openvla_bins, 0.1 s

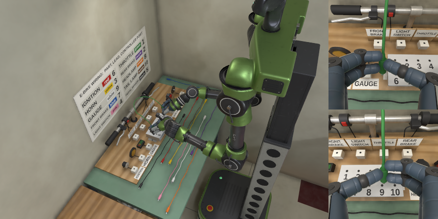R -11 -5 1730, -66 22 72, 38 -72 57, 3, tips 0 -9 127, 12 11 130, -12 11 132. L -72 103 1631, -68 19 70, 48 -61 63, 2, tips 0 9 127, 12 -10 130, -12 -11 132. Base. Camera 1390, -7 -69 -72

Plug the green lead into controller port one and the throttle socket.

117 129 137 135 119 135 0 128 128 128 128 128 128 128 128 128 128 128 128 128 128 128 0 128 128 128 128 128 128 128 128 128 128 128 128
